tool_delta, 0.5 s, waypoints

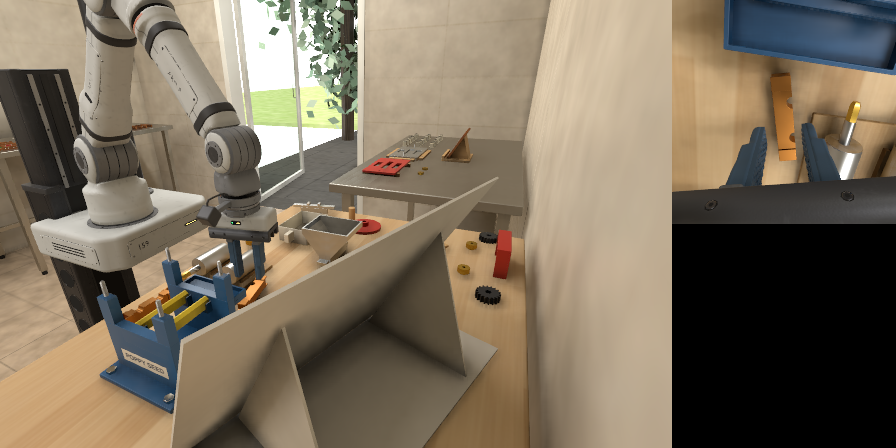R -168 334 566, -1 100 1, -98 -1 21, 31. Base. Camera 1245, -1 39 92, 100 2 0

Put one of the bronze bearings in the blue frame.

R500501549501500500500 B500500500
